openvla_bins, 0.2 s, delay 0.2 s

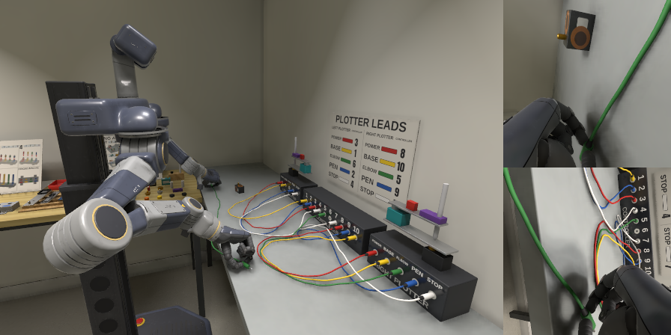R -17 291 743, 43 88 -18, 68 -19 71, 0, tips 18 36 106, 18 58 108, 7 43 68, -10 40 61, -21 40 55. L -222 106 1413, -20 56 80, -94 14 -32, 1, tips 18 -36 106, 18 -58 107, 7 -45 63, -10 -42 56, -22 -42 51. Base. Camera 486, -1 -96 -27

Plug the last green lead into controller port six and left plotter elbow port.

130 115 129 123 129 123 1 128 126 129 128 130 129 128 128 126 128 128 127 128 128 127 131 117 121 133 127 130 0 128 129 128 128 127 128 128 128 128 128 128 128 128 128 128 128 128 128
